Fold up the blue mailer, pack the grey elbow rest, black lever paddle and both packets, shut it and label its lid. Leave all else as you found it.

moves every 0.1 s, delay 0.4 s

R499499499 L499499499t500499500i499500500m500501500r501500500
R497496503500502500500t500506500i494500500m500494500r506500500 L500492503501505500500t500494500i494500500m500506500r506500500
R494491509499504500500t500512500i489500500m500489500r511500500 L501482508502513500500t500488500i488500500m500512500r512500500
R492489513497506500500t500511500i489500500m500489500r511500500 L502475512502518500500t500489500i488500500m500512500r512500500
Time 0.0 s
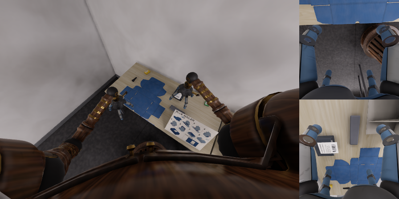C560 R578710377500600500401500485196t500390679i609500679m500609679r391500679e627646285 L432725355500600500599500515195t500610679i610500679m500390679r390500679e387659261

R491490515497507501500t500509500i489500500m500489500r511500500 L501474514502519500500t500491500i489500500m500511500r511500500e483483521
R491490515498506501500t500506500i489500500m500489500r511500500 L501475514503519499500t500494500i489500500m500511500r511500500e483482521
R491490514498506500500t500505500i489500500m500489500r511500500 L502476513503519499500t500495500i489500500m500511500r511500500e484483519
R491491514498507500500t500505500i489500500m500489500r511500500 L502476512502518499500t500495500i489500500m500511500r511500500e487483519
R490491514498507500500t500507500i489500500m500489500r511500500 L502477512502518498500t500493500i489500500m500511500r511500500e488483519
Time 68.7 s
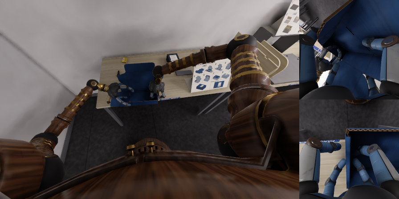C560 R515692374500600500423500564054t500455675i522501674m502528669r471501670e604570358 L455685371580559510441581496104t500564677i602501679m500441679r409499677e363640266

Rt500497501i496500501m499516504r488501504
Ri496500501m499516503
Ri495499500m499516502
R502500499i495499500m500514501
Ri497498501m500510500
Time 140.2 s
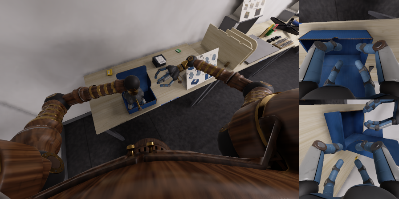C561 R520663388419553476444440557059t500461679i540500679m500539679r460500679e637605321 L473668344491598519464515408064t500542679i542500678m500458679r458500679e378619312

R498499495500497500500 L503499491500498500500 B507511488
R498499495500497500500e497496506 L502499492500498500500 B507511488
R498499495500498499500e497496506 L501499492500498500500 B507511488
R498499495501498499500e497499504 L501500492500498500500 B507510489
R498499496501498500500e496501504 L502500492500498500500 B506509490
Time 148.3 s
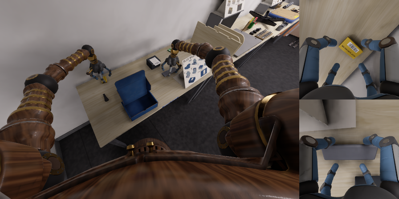C561 R556696452499600499403499522115t500433679i567500679m500567679r433500679e588585360 L385689424500600500407500464102t500561679i561500678m500439679r439500679e375594322

Rt500505500i495500500m500495500r505501500
hold
Rt500505500
Rt500505500i495500500m500495500r505500500
Rt500505500i495500500m500495500r505500500
Rt500505500i495500500m500495500r505500500
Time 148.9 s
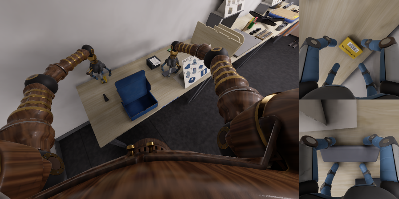C561 R556698452500600500403500522111t500435679i565500679m500566679r435500679e587586360 L385689424500600500407500464102t500561679i561500678m500439679r439500679e375594322

Rt500505500i495500500m500495500r505500500
Rt500505500i495500500m500495500r505500500
Rt500505500i495500500m500495500r505500500
Rt500505500i495500500m500495500r505500500
Rt500506500i495500500m500495500r506500500
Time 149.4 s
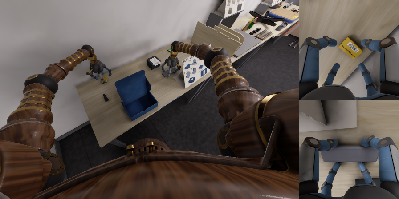C561 R556698452500600500403500522095t500444679i559500679m500558679r441500679e587586360 L385689424500600500407500464102t500561679i561500678m500439679r439500679e375594322

Rt500501500i495500500m500495500r501500500
Rt500501500i499500500m500499500r501499500
Rt500505498i494500498m501494498r507499498
Rt500510497i489500497m501488497r513499497
Rt500513496i485500495m501484495r517499495
R500496498i486501496
R500492498
R500484498t500510497i488503497r515497496
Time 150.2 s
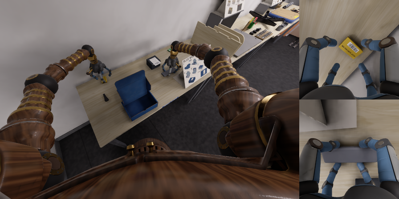C561 R556698452500600500403500522083t500450679i552500679m499552679r446501679e587586360 L385689424500600500407500464102t500561679i561500678m500439679r439500679e375594322

R500474498r515496496
R500475499
R501487499
hold
hold
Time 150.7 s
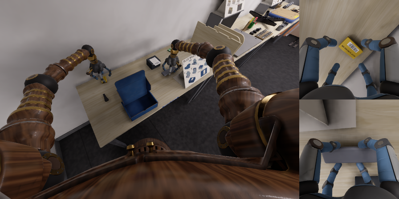C561 R556693452500600500403500522079t500451679i550499678m499550678r448502678e589584360 L385689424500600500407500464102t500561679i561500678m500439679r439500679e375594322

Ri488504497r515495496
R500498498
Re494512500
Re495520498
Re494522498
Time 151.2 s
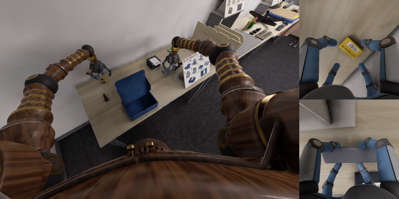C561 R556689452500600500403500522079t500451679i550499678m499550678r448502678e591581360 L385689424500600500407500464102t500561679i561500678m500439679r439500679e375594322

Re493520498
Ri488505497m503487497r515494496e493521497
Re492521497
Re490520498
Re489518498
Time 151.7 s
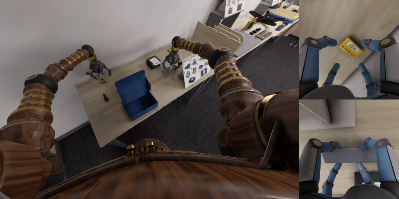C561 R556689452500600500402500522079t500451679i550499678m498550678r448501678e592586358 L385689424500600500407500464102t500561679i561500678m500439679r439500679e375594322

Re488517498
Re487517498
Re487517498
Rm504486496r515493496e486516499
Re486513499
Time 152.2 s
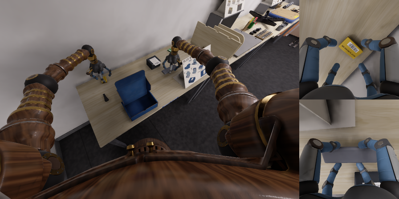C561 R556689452500600500403500522079t500451679i550500678m498550678r448501678e592598355 L385689424500600500407500464102t500561679i561500678m500439679r439500679e375594322

hold
hold
hold
R483482499501500501500
R465467499502500501500i489506497m505487496r515492496
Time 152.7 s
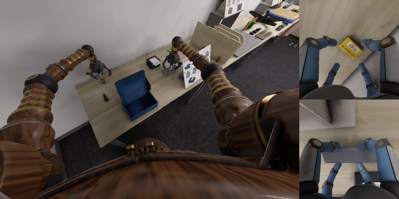C561 R556689452500600500403500522079t500451679i550500678m498550678r448501678e590606353 L385689424500600500407500464102t500561679i561500678m500439679r439500679e375594322

R458460496502500501500
R461460490502500501500
R467459482
R473459476501500502500e507494500
R480460469501500502500e515496496
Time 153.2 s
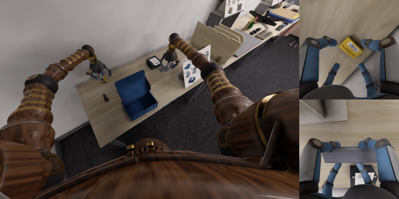C561 R544678452499600502403499522079t500451679i550500678m498550678r448501679e588603354 L385689424500600500407500464102t500561679i561500678m500439679r439500679e375594322

R487461462501499502500
R492465456501499502500
R497470453501500502500e523505488
R501475450500500502500e530493489
R503479448500500502500e537481489
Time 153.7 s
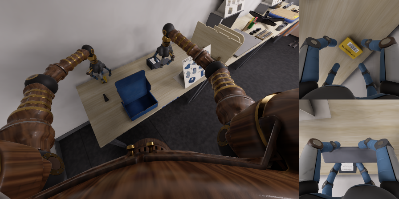C561 R530656438497600507403496522079t500451679i550500678m498550678r448501679e597602352 L385689424500600500407500464102t500561679i561500678m500439679r439500679e375594322

R504483446500500501500e537477488
R504488444500499501500e533483486
R503493443500499502500t499510497m506487496r515491496e526497483
R501496444500500502500e524496484
R499500444500500502500e522492486
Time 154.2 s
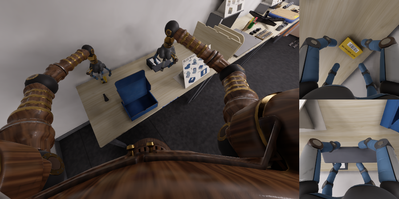C561 R529644414495599511403492522079t500451679i550500678m498550678r448501679e612600346 L385689424500600500407500464102t500561679i561500678m500439679r439500679e375594322

R498504443e517500486
R495508443500499501500e511512486
R492511445500499502500e505517487
R489514446500500502500e501520489
R486516449501500501500e496519494
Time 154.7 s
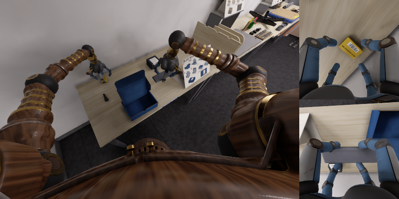C561 R529642381492599514403489522079t500451679i550500678m498550678r448501679e630595335 L385689425500600500407500464102t500561679i561500678m500439679r439500679e375594323

R481520451e493507504
R476522454500500501500e487499512
R472523459501500501500t499510497i489507497m507487496e479509514
R469525463501499502500e472521511
R464526470501499502500
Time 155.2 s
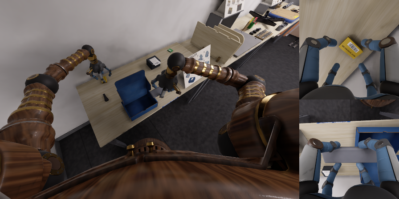C561 R522650353490598517403486521079t500451679i550500678m498550678r448500679e630603331 L385689425500600500407500464102t500561679i561500678m500439679r439500679e375594323

R459525478501500501500
R454522492500500500500
R453520506498500499500
R458523519495500498500
R466528526493499497500
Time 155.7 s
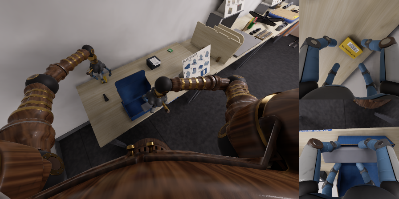C561 R506663336488597520403484520079t500451679i550500678m498550678r448501679e618611337 L385689425500600500407500464102t500561679i561500678m500439679r439500679e375594323

R476533526494499497500e476504507
R485535523495500498500e484505503
R493535515497500499500e492508497
R498533508499500500500e497510494
R500524503499500500500t499510497m508487496
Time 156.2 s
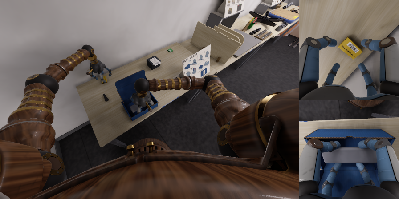C561 R484678343493599512403491521079t500451679i550500678m498550678r448501679e593619345 L385689425500600500407500464102t500561679i561500678m500439679r439500679e376594323

R502515501499500500500
R502506501
R501501500500500500500
hold
hold
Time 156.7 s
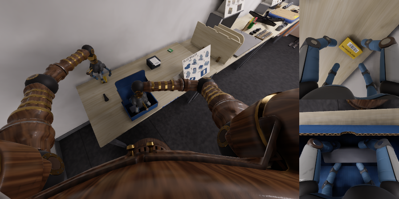C561 R480695348496600506402495521079t500451679i550500678m499550678r448501679e587623344 L385689425500600500407500464102t500561679i561500678m500439679r439500679e375594323

R501499500t499508498i492504498m504490497r512496497
Rt500503499i497502499m502497499r504498499
Rt500499500i501500500m500501500r499500500
Ri501500500m500501500r499499500
Rt500498500i502501500m500502500r498499500
Rt500498500i503501500m501502500r498499500
Rt500493500i506501500m501506500r494499500
Rt500488500i510501500m502510500r490498500
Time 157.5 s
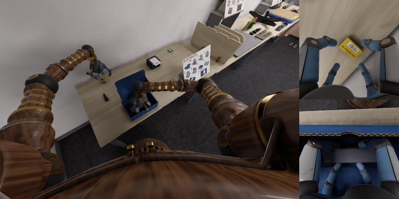C561 R480696349496600506402495521082t500450679i551499678m498551678r446502679e587624344 L385689425500600500407500464102t500561679i561500678m500439679r439500679e375594323

Rt500491500i507501500m501508500r492499500
Rr497499500
R501496499r501500500 L501501499
R502482498501500501500m501500500 L499511499500501500500
R503466496502500501500 L497520500500502500500
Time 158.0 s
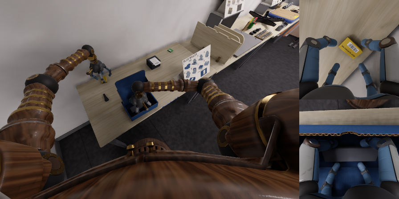C561 R480696349496600506402495521102t500439679i560500678m499560678r437500679e587624344 L385689425500600500407500464102t500561679i561500678m500439679r439500679e375594323

R508457489503500502500 L498519500
R514456480505500503500e516487503 L500513499
R522460473507500504500e523489498 L500507499
R529467473506500505500e531489494 L500501499500500500500
R537479483503500505500e546484489 Lr498501500
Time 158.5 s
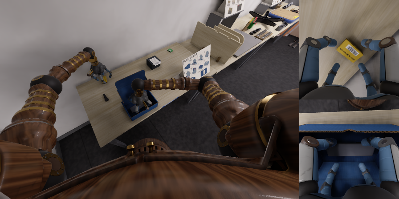C561 R481686348495600508403493521104t500438679i561500678m500562678r438500679e588622345 L384695425500600500406500465102t500561679i561500678m500439679r440499679e378597324

R543490496499500505500e559483479 Li500500501r498501500
R544496510495499506500
R542499520491498507500 Lr497501500
R541499526489498508500
R543496529488499508500 Li501500500r497501500
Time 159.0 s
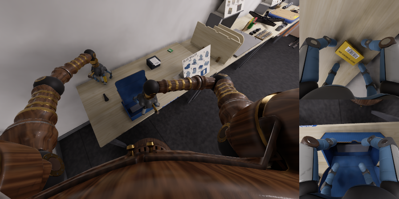C560 R498669338485597517404481520104t500438679i561500678m500562678r438500679e611613340 L384698425500600501406500466102t500561679i561500678m500439679r440500679e379599324

R544493529487499509500
R545490529487498509500
R545495528487498509500
R544506526487498509500 Lr497501500
R542512527488498509500
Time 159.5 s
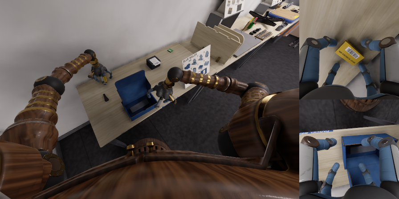C560 R520667351469595497407471522104t500438679i561500678m500562678r438500679e640607318 L384698425500600500406500466102t500561679i560500679m500439679r440500679e379599324

R539509532488498509500 Lr496500500
R530503528490499507500
R514500513 Li502500500
hold
hold
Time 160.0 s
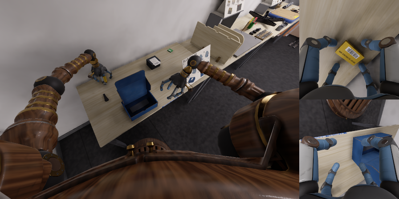C560 R542668365455586476412461527104t500438679i561500678m500562678r438500679e646607307 L383698425500600500406500466102t500561679i560500679m500439679r440501679e379599324

R499500499 Li502500501
Lt500495500i496500500m500504500r504500500
hold
Lt500495500i495500500m500505500r505500500
Lt500495500i495500500m500504500r505500500
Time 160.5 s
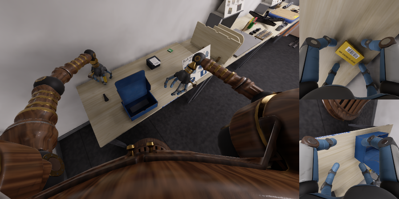C560 R548669370451582470414459529104t500438679i561500678m500562678r438500679e645608308 L384698425500600500406500466102t500561679i561500679m500440679r440500679e379599324

Lt500495500i495500500m500504500r505499500
Lt500495500i495500500m500504500r505499500
Lt500495500i496500500m500504500r505500500
Lt500495500i496500500m500504500r505500500
Lt500495500i496500500m500504500r505500500
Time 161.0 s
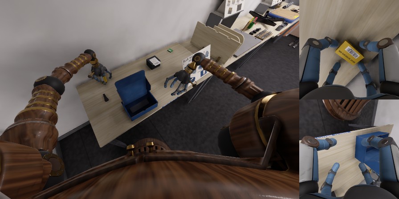C561 R548669370451582470413459529104t500438679i561500678m500562678r438500679e645608308 L383698425500600500406500466089t500554679i556500679m500445679r444500679e379599324

Lt500495500i496500500m500504500r505500500
Lt500495500i496500500m500504500r505500500
Lt500495500i501500500m500504500r500500501
Lt500495500i501500500m500504500r499500500
Lt500495500m500504500r499500500
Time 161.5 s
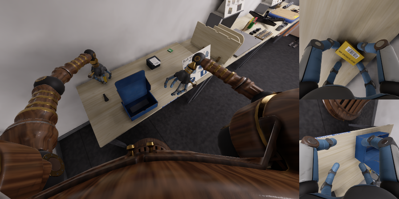C561 R548669370451582470413459529104t500438679i561500678m500562678r438500679e645608308 L383698425500600500406500466074t500545679i549500679m500451678r451500679e379599324

Lt500495500m500504500
Lt500501500m500504500
Lt500501500m500504500
Lt500502500m500504500
Lm500504500
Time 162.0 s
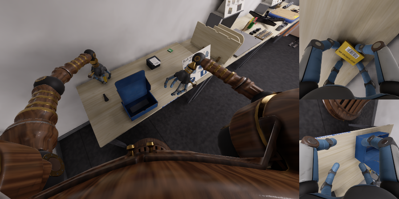C561 R548669370451582470413459529104t500438679i561500678m500562678r438500679e645608308 L383698425500600500406500466062t500538679i550500679m500456678r452500679e379599324

Lm500504500
Lm500504500
Lm500504500
Lm500504500
Lm500504500
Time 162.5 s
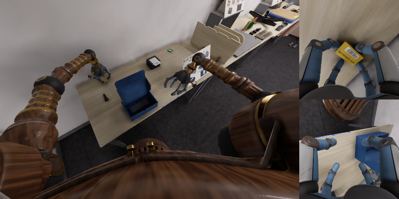C561 R548669370451582470413459529104t500438679i561500678m500562678r438500679e645608308 L384698425500600500406500466057t500539679i550500679m500463678r452500679e379599324

Lm500504500
Lm500504500
Lm500504500
Lm500505500
Lt500497499i496500499m500503499r504500499
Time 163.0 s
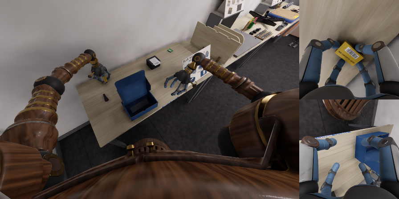C561 R548669370451582470413459529104t500438679i561500678m500562678r438500679e645608308 L383698425500600500406500466052t500539679i550500679m500468679r452500679e379599324

Lt500493497i490500497m500507496r510500497
Lt500490496i485500495m500512493r515500495
Lt500490496m500513493r515500495
L500497499i486500496m500512494r514500496
L500493499
L500485499
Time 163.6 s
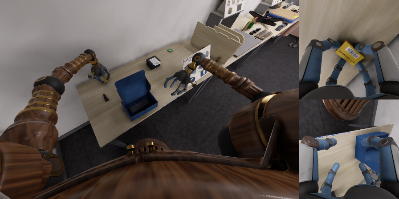C561 R548669370451582470413459529104t500438679i561500678m500562678r438500679e645608308 L383698425500600500406500466046t500538678i549500678m500472678r453500678e379599324

L500476498
L500476498
L500487498
L499496499
hold
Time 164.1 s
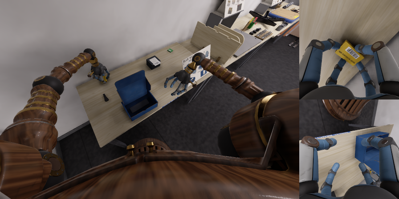C561 R548669370451582470413459529104t500438679i561500678m500562678r438500679e645608308 L384695425500600500406500466045t500537678i548500678m500473677r454500678e378598323

L500499499
hold
hold
L498498498
L498498498
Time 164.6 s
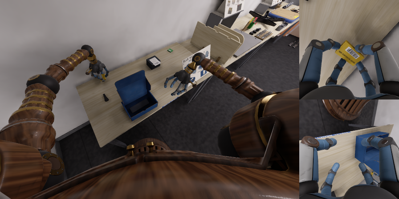C561 R548669370451582470413459529104t500438679i561500678m500562678r438500679e645608308 L383689425500600500406500466045t500537678i548500678m500473677r454500678e375595323

L499498498
hold
hold
L514481497501497500500m500511496e496490501
L529464496502495500500e491484500
L538460494502494500500e494484502
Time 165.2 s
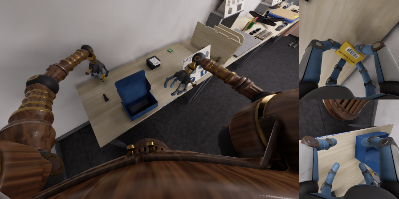C561 R548669370451582470413459529104t500438679i561500678m500562678r438500679e646608308 L383689425500600500406500466045t500537678i548500678m500473677r454500678e375595322

L543465494501494500500e500487503
L546469494501494500500e505488508
L548471495501494499500
R499499499 L548472494501494499500
L548473494501494499500
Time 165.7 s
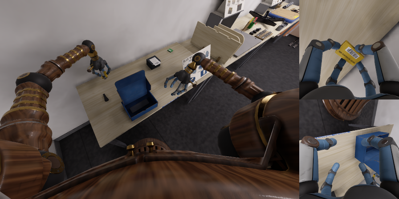C561 R548669370451582470413459529104t500438679i561500678m500562678r438500679e646608308 L394677424500600503409501460045t500537678i548500678m500473678r454500678e370589321

L547473493501494500500e514489513
L548474493501494500500e516488514
L548474493501494499500e518490515
Re499497505 L548475493501494499500e520491515
L547475492501494500500e522492515
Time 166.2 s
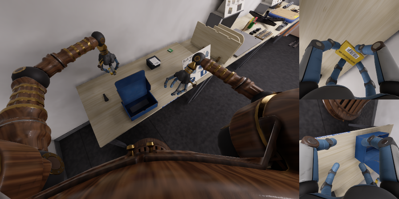C561 R547669370451582470413459529104t500438679i561500678m500562678r438500679e645608308 L422660421499600505415502448045t500537678i548500678m500473678r454500678e373582325

L548476492502494500500e524491516
L548476492502494499500e525490516
L548476491501495499500e527490516
L548477490501495500500e530491516
L548478489502494500500e530491515
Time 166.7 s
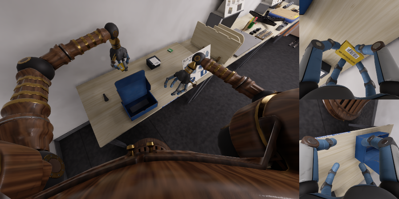C561 R547669370451582470413459529104t500438679i561500678m500562678r438500679e646607308 L446648418498600508421503439045t500537678i548500678m500473678r454500678e381577331

L548477488502494499500i487499496m500511494e532490515
L548478487501494500500e533491513
L547479485501494500500e535490513
L547480483502494500500e534491511
L547481481502494500500e535492510
